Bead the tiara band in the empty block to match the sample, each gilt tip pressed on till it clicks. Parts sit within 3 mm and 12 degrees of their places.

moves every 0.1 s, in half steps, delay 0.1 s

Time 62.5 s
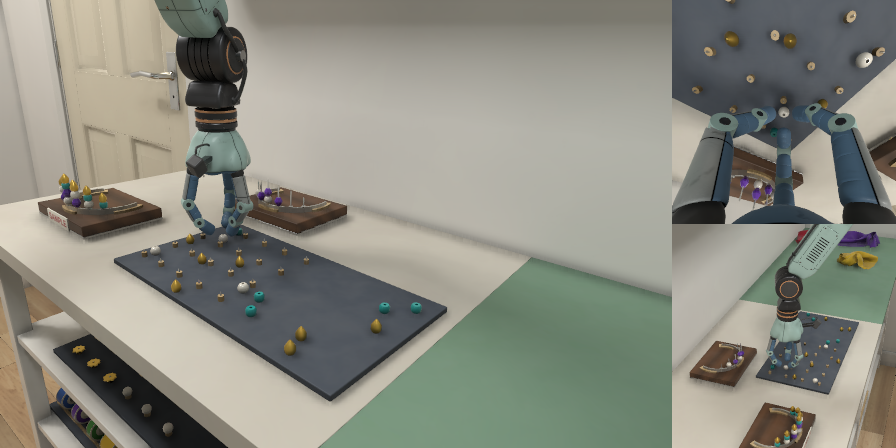C521 R457569423500600500418500557023t500481646i517510646m483510646e439438370

R500516500
R500512500
R500508500
hold
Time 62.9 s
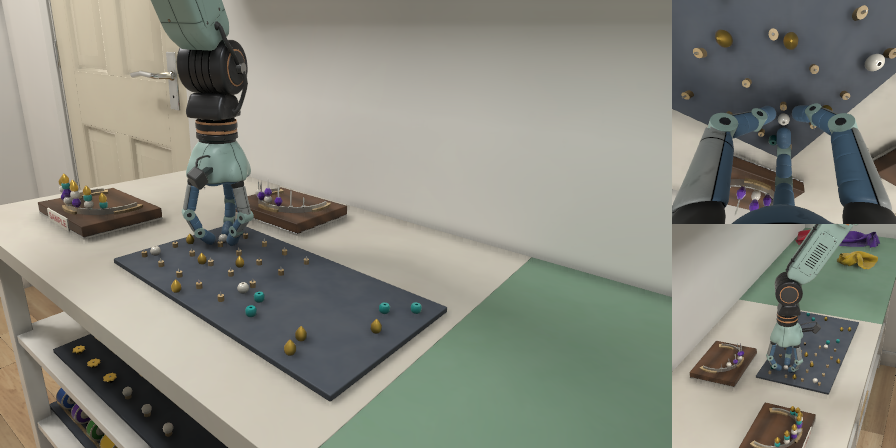C521 R457573423500600500418500557023t500481646i517510646m483510646e439441372

Rt500504501i497498501m504498501
hold
Rt500505500i496498500m504498500
R500504500t500506500i495498500m505497500
Rt500506500i495498500m505497500
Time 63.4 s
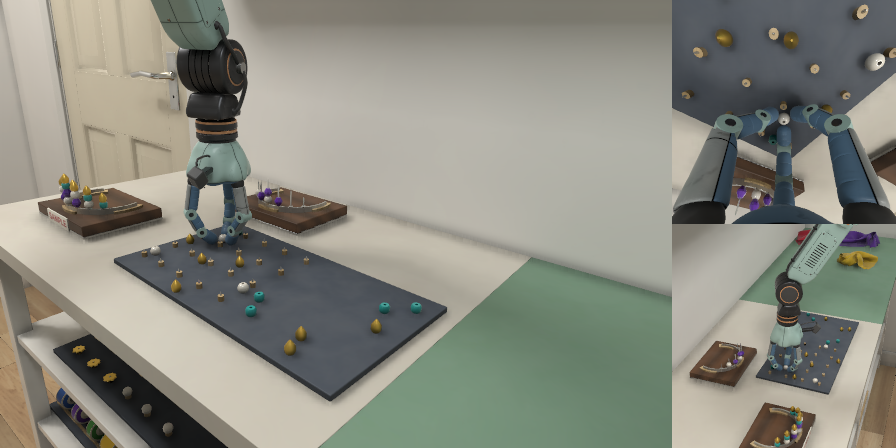C521 R457572423500600500418500557016t500485647i515508647m486508647e439440372

Rt500505500i496498500m505497500
Rt500502498i497498498m503498498
Rt500505496i493496495m507495495
Rm508495495
